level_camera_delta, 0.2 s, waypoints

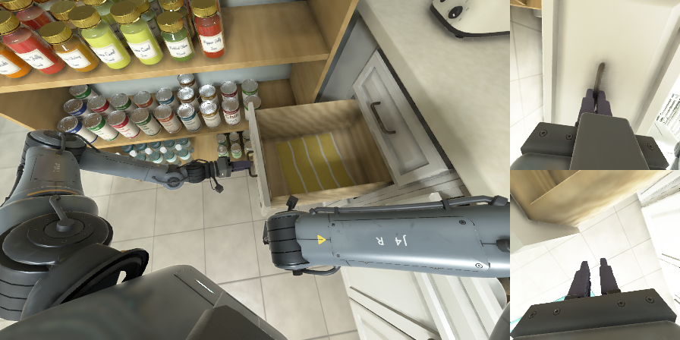R 76 591 17, 5 99 10, 98 -3 -17, 20. L -30 649 275, 95 20 23, 20 -98 4, 10. Base. Head 31 69. Camera 1207, 0 93 36, 100 0 0

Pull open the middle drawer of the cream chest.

R500500499 L498501498498500500525 B500500500
